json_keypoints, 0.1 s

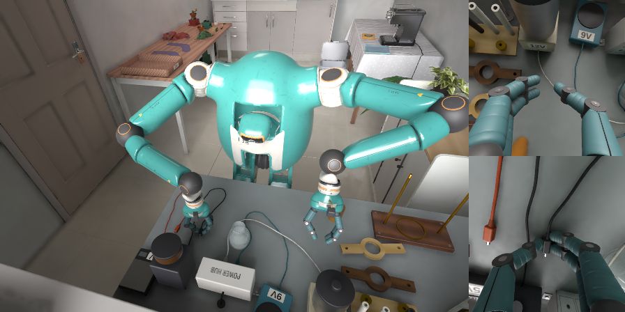R 393 -155 17, 4 0 -100, -36 93 -1, 8, tips 0 -13 145, 12 12 146, -12 12 147. L 401 254 127, 43 2 -90, 2 -100 -1, 21, tips 0 20 146, 12 -18 147, -12 -18 147. Base. Camera 881 147 828, -73 -23 -65, -26 96 -5
{"right": {"points": [388.6, -155.8, 137.0, 398.2, -168.6, 17.2, 388.1, -142.0, 16.9], "thumb": [0.0, -13.4, 145.2], "index": [11.5, 12.3, 146.5], "middle": [-11.5, 12.1, 146.9]}, "left": {"points": [348.8, 251.2, 235.2, 401.1, 233.1, 126.8, 400.3, 274.0, 127.3], "thumb": [0.0, 19.6, 145.5], "index": [11.5, -18.4, 146.7], "middle": [-11.5, -18.4, 146.5]}, "base": [0.0, 0.0, 0.000]}

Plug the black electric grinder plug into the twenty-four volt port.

{"right": {"points": [388.8, -157.8, 133.2, 397.4, -167.5, 13.5, 390.3, -148.8, 13.1], "thumb": [0.0, 17.6, 127.2], "index": [11.5, -8.7, 136.5], "middle": [-11.5, -11.9, 134.9]}, "left": {"points": [349.3, 250.7, 235.7, 401.7, 232.8, 127.3, 400.9, 273.5, 127.8], "thumb": [0.0, 19.4, 145.4], "index": [11.5, -19.5, 147.0], "middle": [-11.5, -18.1, 146.4]}, "base": [-0.1, 0.0, 0.000]}
